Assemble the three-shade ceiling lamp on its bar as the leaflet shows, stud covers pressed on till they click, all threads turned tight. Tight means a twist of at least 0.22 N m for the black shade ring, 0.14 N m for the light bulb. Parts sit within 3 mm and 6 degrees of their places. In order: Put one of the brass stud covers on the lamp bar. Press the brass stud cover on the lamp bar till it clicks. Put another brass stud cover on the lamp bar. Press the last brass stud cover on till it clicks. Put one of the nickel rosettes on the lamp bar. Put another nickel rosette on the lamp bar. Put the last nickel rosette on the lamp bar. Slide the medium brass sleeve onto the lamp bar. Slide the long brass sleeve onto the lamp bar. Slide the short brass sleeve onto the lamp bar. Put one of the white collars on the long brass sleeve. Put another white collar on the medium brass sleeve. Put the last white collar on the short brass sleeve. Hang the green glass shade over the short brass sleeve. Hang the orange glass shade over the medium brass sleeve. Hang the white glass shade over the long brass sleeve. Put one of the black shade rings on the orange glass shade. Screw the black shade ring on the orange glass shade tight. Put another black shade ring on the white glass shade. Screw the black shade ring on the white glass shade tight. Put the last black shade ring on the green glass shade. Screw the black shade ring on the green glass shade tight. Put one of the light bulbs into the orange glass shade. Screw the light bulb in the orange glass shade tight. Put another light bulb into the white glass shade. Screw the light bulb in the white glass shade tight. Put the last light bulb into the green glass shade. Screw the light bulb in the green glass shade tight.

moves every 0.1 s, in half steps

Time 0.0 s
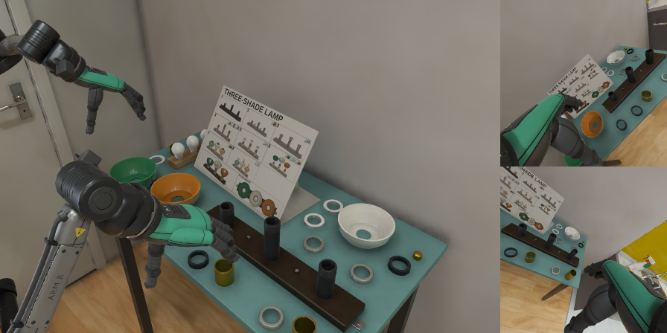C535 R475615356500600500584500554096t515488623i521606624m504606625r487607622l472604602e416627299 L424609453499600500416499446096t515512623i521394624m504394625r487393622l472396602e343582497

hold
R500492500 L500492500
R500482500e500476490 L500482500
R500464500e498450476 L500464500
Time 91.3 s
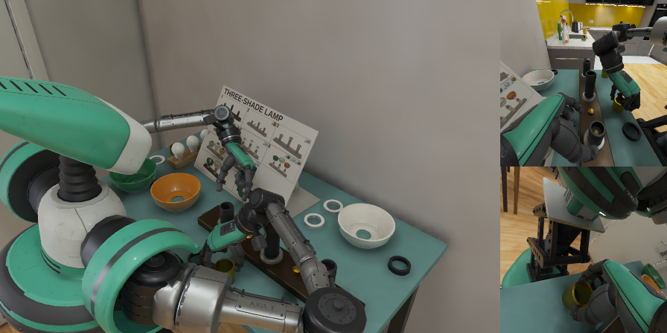C535 R482693422500600500400500501045t515514625i523574626m506574626r490540566l479539560e530644347 L486674472469579447414500551045t515494624i515413626m506456574r490460566l479461560e398648509

Rt501514498i500495499m500495498r500500497l500500498
Rt501519497i499493499m500492498
R500496498i499492499m500492498r500500497l501500497
R500488498t501518497i499490499m500490498r500500497
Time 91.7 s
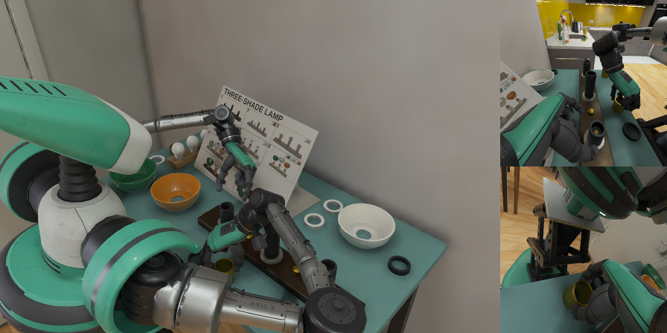C535 R482693422500600500400500501042t515517624i524574625m506574625r490540563l479539557e530643346 L486674472469579447414500551045t515494624i515413626m506456574r490460566l479461560e398648509

R506472499i499490498l501501497
R514456498500498500500r500500497e501478496
R531440493500496500500l500500498
R548432486500494500500r500501497l500500498
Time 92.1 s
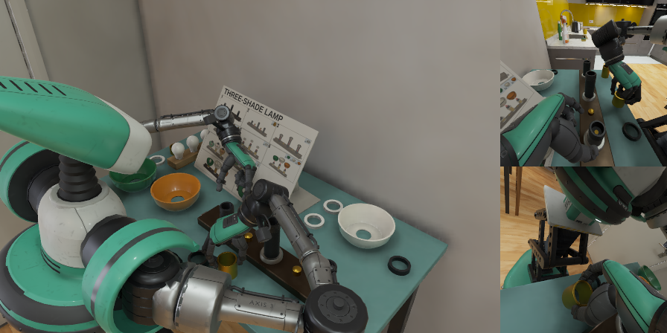C535 R485685422500600501400500499042t515517624i524573625m506573625r490540560l479540554e530640345 L486674472469579447414500550045t515494624i515413626m506456574r490460566l479461560e398648509

R572432480500490500500
R589436475500488500500
R599440473498488500500r500501498l500501498
R601444473498488500500
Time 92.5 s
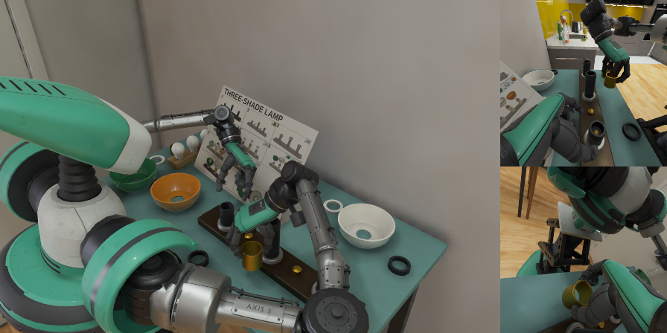C535 R501672417500600501400500492042t515517624i524573625m506573625r490541558l479540552e529636341 L486674472469579447414500550045t515494624i515413626m506456574r490460566l479461560e398648509

R603446473498486498500
R603450473498486498500r499501499l500501499e500482502
R591458475498488498500
R580468479498490498500
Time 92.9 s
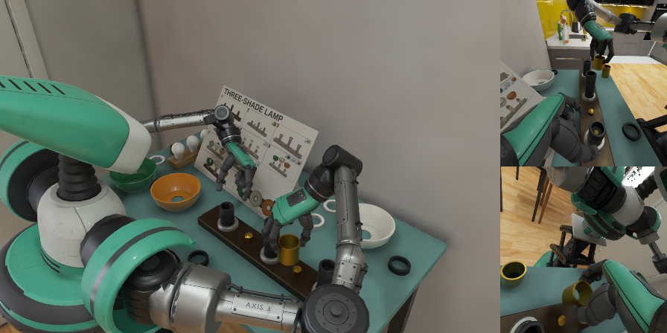C535 R521662411499600501401499484042t515517624i524573625m506573625r490542556l478542551e529633341 L486674472469579447414500550045t515494624i515413626m506456574r490460566l479461560e398647509

R572476482498490498500e501462508
R576480481500490498500e497428505 Le502504502
R576484479500490498500e491414506 Le500504500
R560490482500492498500e491436510
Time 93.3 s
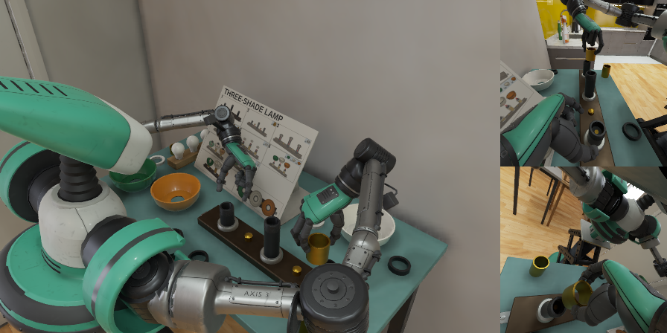C535 R535658408499600501403499478042t515517624i524573625m506573625r490542556l478542551e528622342 L486674472469579447414500551045t515494624i515413626m506456574r490460566l479461560e398648509

R538498488e493458509
R519502493
hold
hold
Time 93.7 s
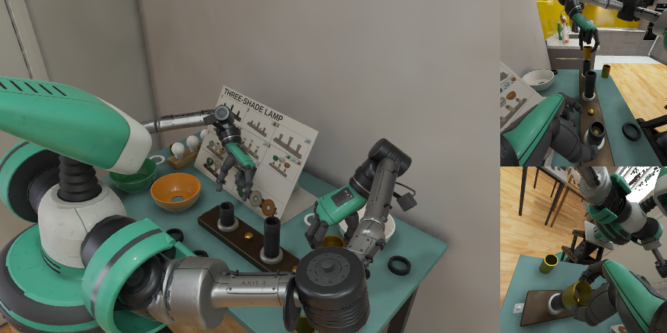C535 R542658405499600500403500475042t515517624i524573625m506573625r490542556l478542551e527617343 L486674472469579447414500551045t515494624i515413626m506456574r490460566l479461560e399648509

hold
R496510503
R495522505
R495528505
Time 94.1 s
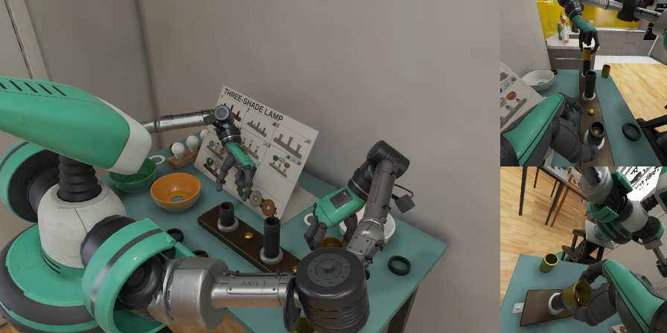C535 R541660406500600500403500475042t515517624i524573625m506573625r490542556l478542551e528618343 L486674472469579447414500551045t515494624i515413626m506456574r490460566l479461560e399648509

R497528505
R498534502t502519497r500501500
R498540500
R498552498
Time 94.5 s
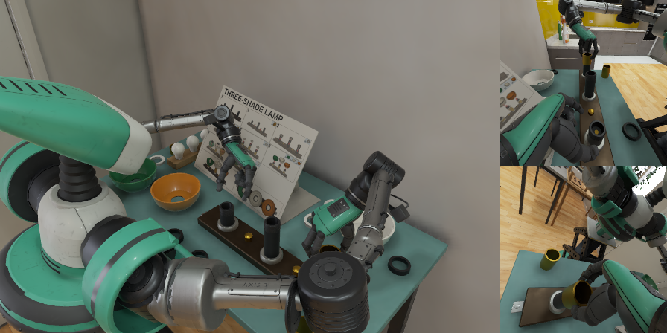C535 R541667406500600500403500475042t515517625i524573625m506573625r490543556l478542551e528620343 L486674472469579447414500551045t515494624i515413626m506456574r490460566l479461560e399648509

R500560498e502514500
R500566500e502512502
R500560500e503512504
R498546500
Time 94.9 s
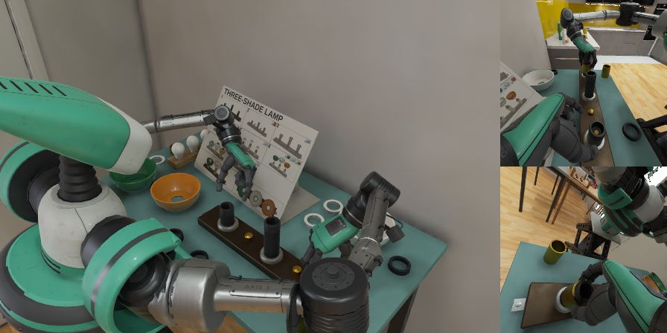C535 R541678406500600500403500475042t516517625i524574625m506573625r490543556l478542551e529623343 L486674472469579447414500551045t515494624i515413626m506456574r490460566l479461560e399648509

R500528500
hold
R500502500
hold
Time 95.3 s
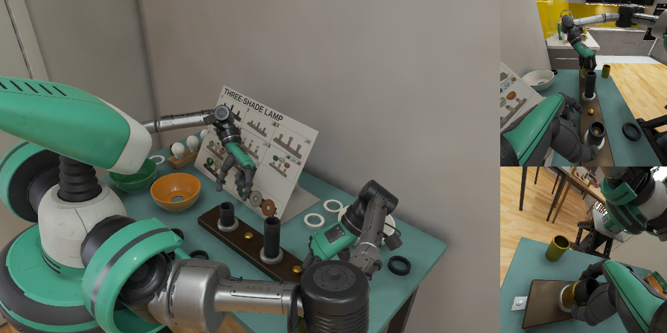C535 R541684406500600500403500475042t516517625i524574625m506573625r490543556l478542551e529624343 L486674472469579447414500551045t515494624i515413626m506456574r490460566l479461560e399648509

hold
Rt500509499i499495499m500496499
Rt500499500i500499500m500499500
R498496500i500501500m500501500
Rt500499500i500502500m500502500
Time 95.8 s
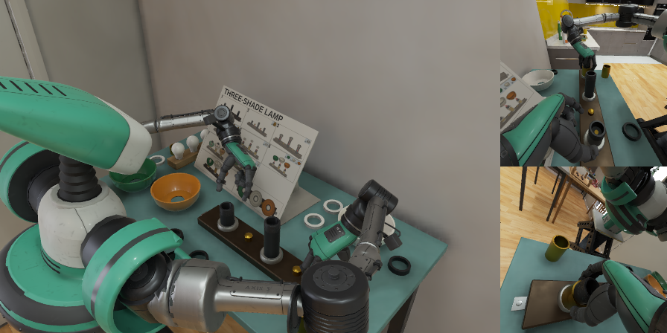C535 R541684406500600500403500475045t516514625i524574625m506574626r490543556l478542551e529624343 L486674472469579447414500551045t515494624i515413626m506456574r490460566l479461560e399648509

R500496500500498500500t500499500i500503500m500503500
Rt500498500i500503500m500503500
Rt500493500i500508500m500509500r500498503l500499503
Rt499493500i500509500m500510500r500497504
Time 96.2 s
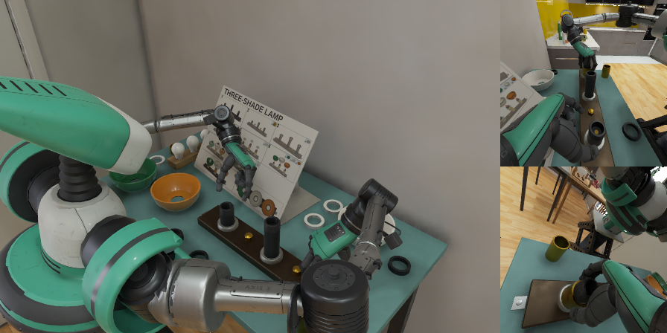C535 R541683406500600500403500474056t516510625i524581625m506581626r490542558l478541552e529624344 L486674472469579447414500551045t515494624i515413626m506456574r490460566l479461560e399648509

Rr500498506l501498506
Rl501499503
R500498500l500500502
R500490500i500501500r500500502l500500502
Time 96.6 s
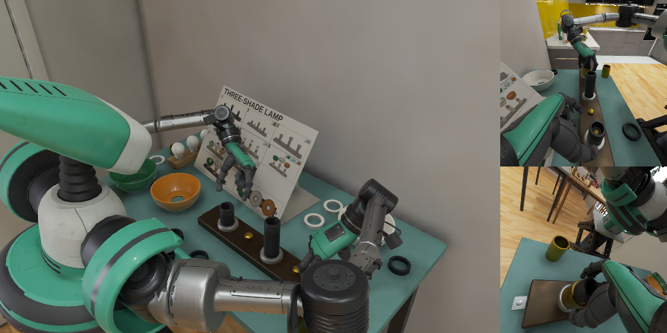C535 R541683406500600500403500474065t515507625i524586625m506586626r490540562l478540556e529624344 L486674472469579447414500551045t515494624i515413626m506456574r490460566l479461560e399648509

R500478500r500500502
R498458498r500500502
R495440495r500500502l500500502
R491432481r500500502
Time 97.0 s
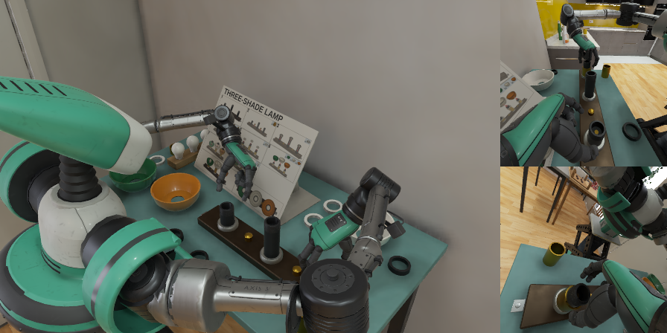C535 R540674406500600500403500474065t515506625i524586625m506587626r490540565l478540559e528622342 L486674472469579447414500551045t515494624i515413626m506456574r490460566l479461560e399648509

R484438464e488490465
R472462444e480500440
R464486427l501499500
R459514414
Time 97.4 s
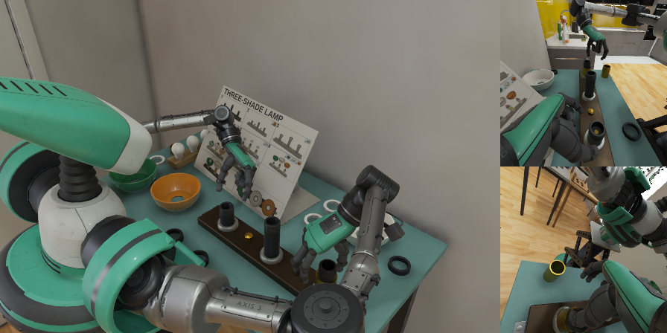C535 R534667394500600501403501474065t515506625i524586625m506587626r490540566l478539559e525623331 L486674472469579447414500551045t515494624i515413626m506456574r490460566l479461560e399648509

R457532410
R460542419498500500500
R467538433
R478530453
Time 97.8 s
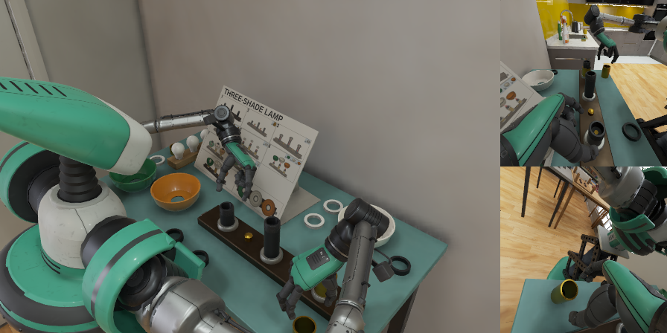C535 R527675378501600500403501474065t515506625i524586625m506587626r490540566l479539559e516632316 L486674472469579447414500550045t515494624i515413626m506456574r490460566l479461560e399648509

R485520470
R494510487
hold
R500500500
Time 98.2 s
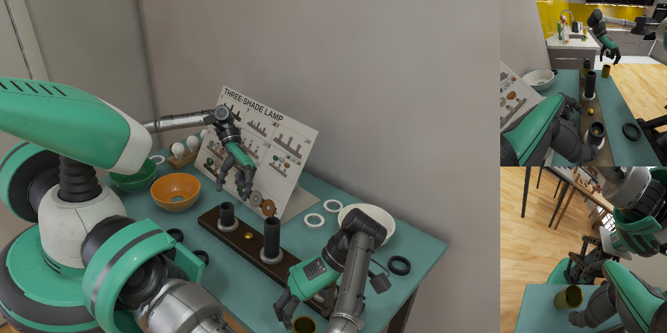C535 R526677376500600500403500474065t515506625i524586625m506587626r490540566l479539559e514635312 L486674472469579447414500550045t515494624i515413626m506456574r490460566l479461560e399648509

hold
R500502500
R500512500
R500526500
R498538498500502500500
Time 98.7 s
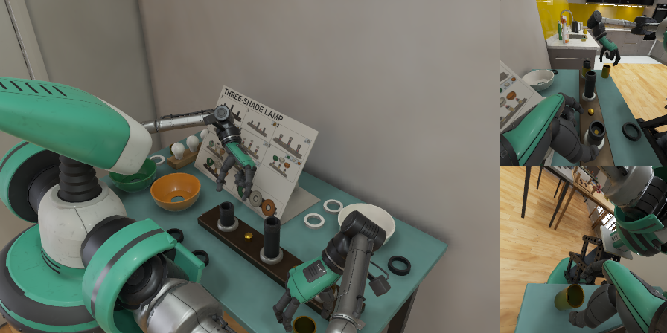C535 R526680376500600500403500474065t515506625i524586625m506587626r490540566l479539559e514635312 L486674472469579447414500551045t515494624i515413626m506456574r490460566l479461560e399648509

R498542498
R498534500
R500524500
hold
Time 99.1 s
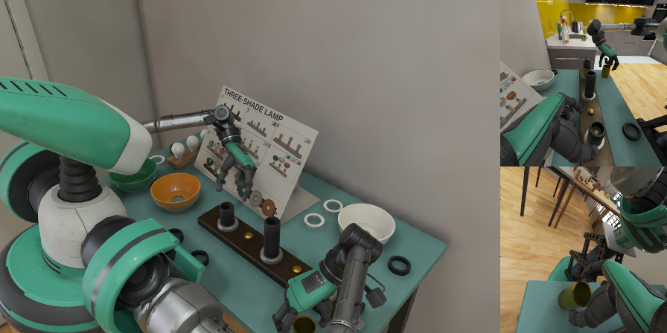C535 R526687376500600500403500475065t515506625i524586625m506587626r490540566l479539559e514636312 L486674472469579447414500551045t515494624i515413626m506456574r490460566l479461560e399648509

hold
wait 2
R498500500
Rt500503500i500495500m500495500
hold
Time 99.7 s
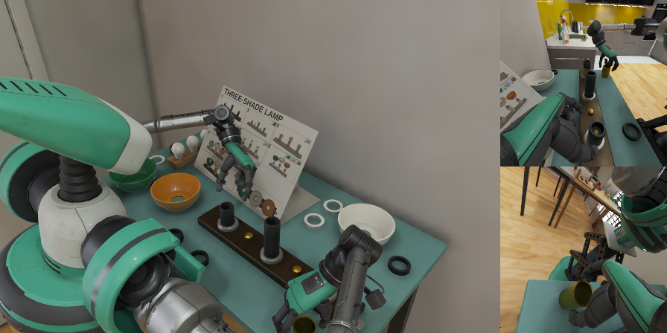C535 R525687376500600500403500475064t515507625i524586625m506586626r490540566l479539559e513636312 L486674472469579447414500551045t515494624i515413626m506456574r490460566l479461560e399648509

Rt500503500i500495500m500495500
Rt500503500i500495500m500495500
Rt500503500i500495500m500495500
Rt500503500i500495500m500494500
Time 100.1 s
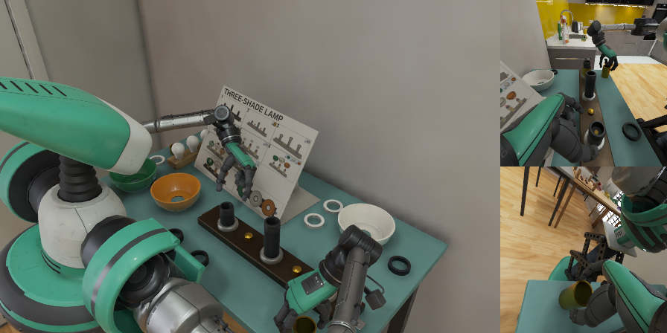C535 R525687376500600500403500475053t515511625i524579625m506579626r490540566l479539559e513636312 L486674472469579447414500551045t515494624i515413626m506456574r490460566l479461560e399648509

Rt500504500i500495500m500494500
Rt500504500i500495500m500494500
Rt500504500i500495500m500500499
Rt500500499i500495500
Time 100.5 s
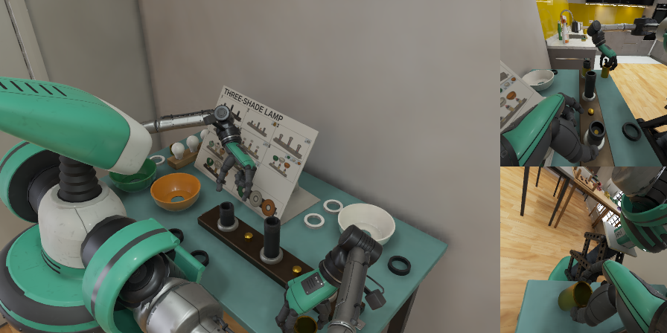C535 R525687376500600500403500475045t515513625i524573626m506574626r490540566l479539559e513636312 L486674472469579447414500551045t515494624i515413626m506456574r490460566l479461560e399648509

Rt500504499i499498499m500497499
Rt500511499i499496499m500493499r500500498l500501498
Rt501518497i499493498m500490498r500500497l501500497
Rt501519498i499492499l501500497
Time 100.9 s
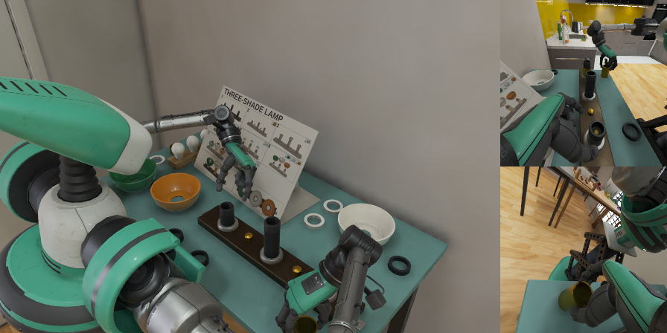C535 R526687376500600500403500475043t515515624i524572625m506573625r490540564l479539558e513636312 L486674472469579447414500551045t515494624i515413626m506456574r490460566l479461560e399648509

R500496500t501519497i499491498m500490497r500500497l501500497
R500492500r500500497
R500478502l500500498
R497460509500502500500r500500497l500500498
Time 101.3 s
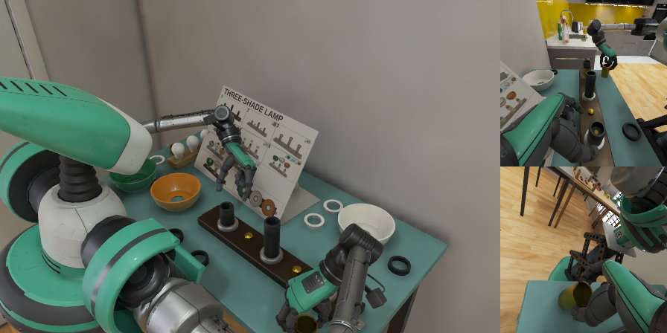C535 R526686376500600500403500475042t515515624i524572625m506572625r490540561l479539555e514636312 L486674472469579447414500551045t515494624i515413626m506456574r490460566l479461560e399648509

R494444523500508500500
R489430542500516500500r500501497l500501498
R486424563500524500500
R481426580500530500500e527464540
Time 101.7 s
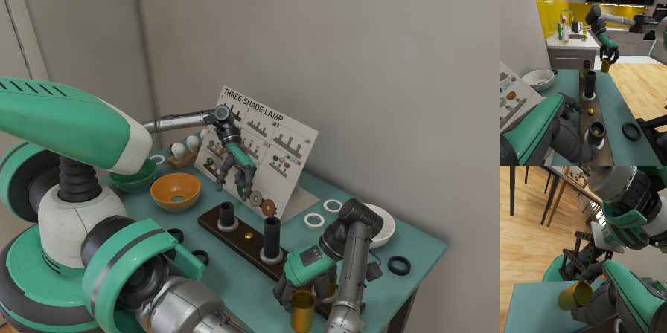C535 R524672384500600500401500485042t515515624i524572625m506572625r490541558l479540552e517632316 L486674472469579447414500551045t515494624i515413626m506456574r490460566l479461560e399648509

R477432591500536500500r500501498l500501499e526456548
R475432595500538500500e522450549
R476436597502538500500e523456551
R478436599502538500500r499502499l500501499e519458554
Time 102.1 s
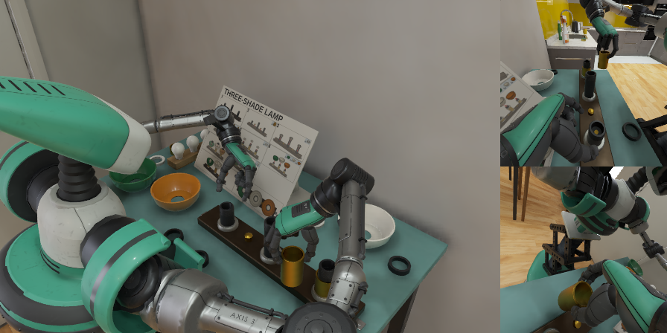C535 R519659402501600499401501510042t515515624i524572625m506572625r490542556l478541551e522623326 L486675472469579447414500551045t515494624i515413626m506456574r490460566l479461560e399648509

R476438601502538502500
R476442599502538500500
R476452597502538500500
R479468593502536500500
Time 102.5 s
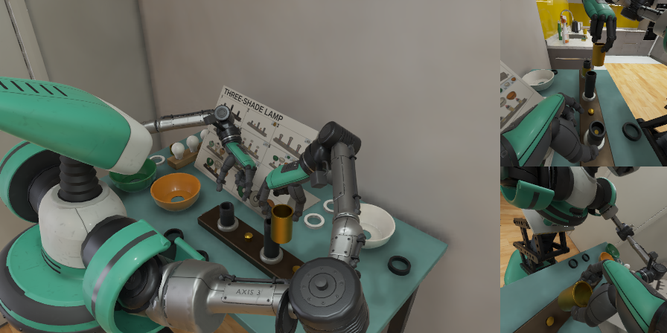C535 R515647423500600499407500535042t515515624i524572625m506572625r490543556l478542551e525614338 L486674472469579447414500551045t515494624i515413626m506456574r490460566l479461560e399648509

R483482578502530500500e503472542
R487494555502522500500e501480528
R493500532502512500500e500490512
Re501498504
